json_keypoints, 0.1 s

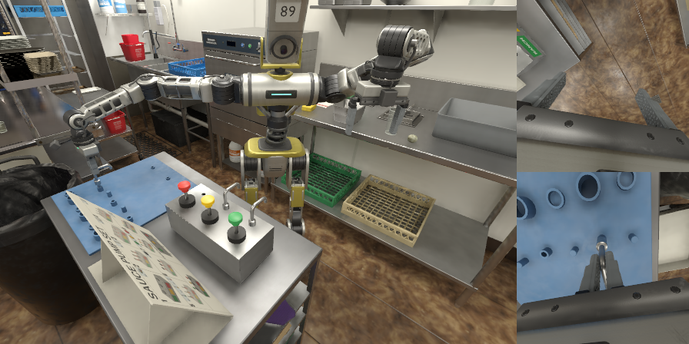R 205 -734 105, 2 -3 -100, -70 -71 1, 10. L 452 198 372, 0 0 -100, 0 100 0, 110. Base. Camera 1055 -130 646, -83 4 -55, 5 100 0
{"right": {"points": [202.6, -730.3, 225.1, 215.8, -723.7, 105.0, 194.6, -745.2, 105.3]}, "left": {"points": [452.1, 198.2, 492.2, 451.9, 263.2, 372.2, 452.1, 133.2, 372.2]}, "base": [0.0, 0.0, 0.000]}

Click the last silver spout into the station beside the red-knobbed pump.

{"right": {"points": [206.8, -717.3, 265.0, 217.2, -714.0, 145.1, 202.9, -728.4, 145.2]}, "left": {"points": [452.0, 198.8, 492.2, 451.9, 263.7, 372.1, 452.0, 133.7, 372.2]}}
